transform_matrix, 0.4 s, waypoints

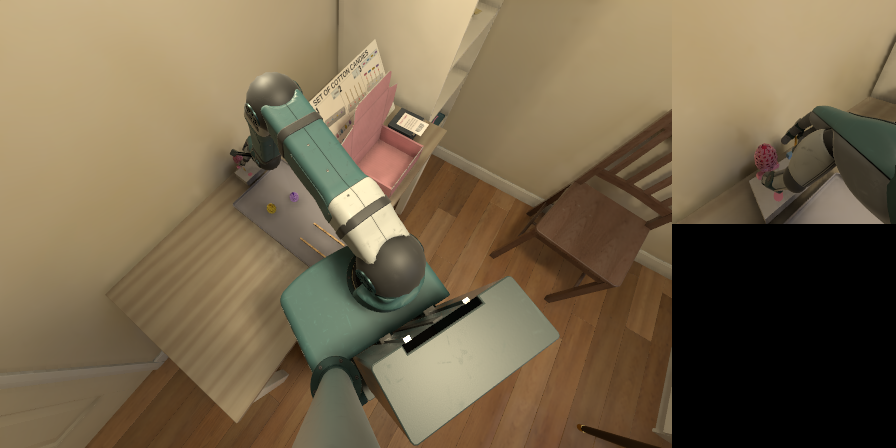R 721 125 127, 35 54 -77, 84 -54 1, 33, tips 16 14 124, 15 80 125, 6 43 74. Base. Head -30 66. Camera -8 144 943, 36 -20 -91, -49 -87 0
matrix: 0.405 0.843 0.353 0.721 0.650 -0.537 0.537 0.125 0.643 0.012 -0.766 0.127; gripper: 0.033; thumb: 0.016 0.014 0.124; index: 0.015 0.080 0.125; middle: 0.006 0.043 0.074
base: 0.000 0.000 0.000
head: -0.515 1.148

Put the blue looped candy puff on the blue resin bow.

matrix: 0.490 0.740 0.462 0.595 0.532 -0.673 0.514 0.040 0.691 -0.006 -0.723 0.134; gripper: 0.034; thumb: 0.016 0.013 0.124; index: 0.015 0.081 0.125
